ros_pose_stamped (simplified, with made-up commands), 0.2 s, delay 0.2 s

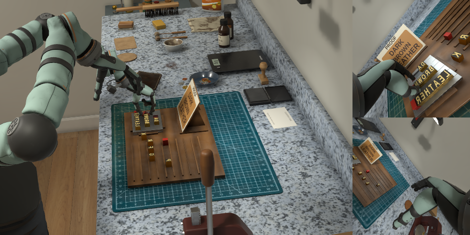R 419 -206 326, 0 0 -100, 100 0 0, 81, tips 13 -10 103, 18 89 104, 3 90 105. L 552 176 51, 0 0 -100, -98 17 0, 10, tips 13 -23 105, 13 -55 106, 5 -36 62. Base. Camera 260 -1457 952, 20 85 -49, 96 -27 -6
right_pose: {position: {x: 0.4192, y: -0.2063, z: 0.3263}, orientation: {x: 0.706, y: 0.708, z: 0.000, w: 0.000}}
right_gripper: {position: 0.0806}
right_thumb: {thumb_x: 0.0126, thumb_y: -0.0103, thumb_z: 0.1033}
right_index: {index_x: 0.0178, index_y: 0.0890, index_z: 0.1043}
right_middle: {middle_x: 0.0034, middle_y: 0.0896, middle_z: 0.1053}
left_pose: {position: {x: 0.5520, y: 0.1761, z: 0.0508}, orientation: {x: -0.643, y: 0.766, z: 0.002, w: 0.001}}
left_gripper: {position: 0.0102}
left_thumb: {thumb_x: 0.0129, thumb_y: -0.0229, thumb_z: 0.1048}
left_index: {index_x: 0.0131, index_y: -0.0553, index_z: 0.1058}
left_middle: {middle_x: 0.0048, middle_y: -0.0361, middle_z: 0.0618}
base: {forward: 0.0000, left: 0.0000, turn_left: 0.000}

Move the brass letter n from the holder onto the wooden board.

right_pose: {position: {x: 0.4192, y: -0.2064, z: 0.3263}, orientation: {x: 0.706, y: 0.708, z: 0.000, w: 0.000}}
left_pose: {position: {x: 0.5525, y: 0.1755, z: 0.0430}, orientation: {x: -0.642, y: 0.766, z: 0.001, w: 0.001}}
left_gripper: {position: 0.0108}
left_thumb: {thumb_x: 0.0127, thumb_y: -0.0227, thumb_z: 0.1048}
left_index: {index_x: 0.0131, index_y: -0.0551, index_z: 0.1058}
left_middle: {middle_x: 0.0047, middle_y: -0.0362, middle_z: 0.0620}
